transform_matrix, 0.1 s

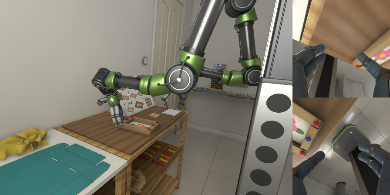R 333 -98 937, -3 -4 -100, -68 -74 5, 65, tips 0 -42 141, 12 41 143, -12 41 143. L 487 195 894, -26 -16 -95, 51 -86 0, 66, tips 0 42 146, 12 -41 147, -12 -41 147. Base. Camera -34 796 1195, 52 -83 -22, -84 -54 6
right matrix: 0.736 -0.676 -0.034 0.333 -0.677 -0.735 -0.042 -0.098 0.003 0.054 -0.999 0.937; gripper: 0.065; thumb: 0.000 -0.042 0.141; index: 0.012 0.041 0.143; middle: -0.012 0.041 0.143
left matrix: 0.818 0.511 -0.264 0.487 0.485 -0.860 -0.161 0.195 -0.309 0.004 -0.951 0.894; gripper: 0.066; thumb: 0.000 0.042 0.146; index: 0.012 -0.041 0.147; middle: -0.012 -0.041 0.147
base: 0.000 0.000 0.000

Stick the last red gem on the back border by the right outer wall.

done
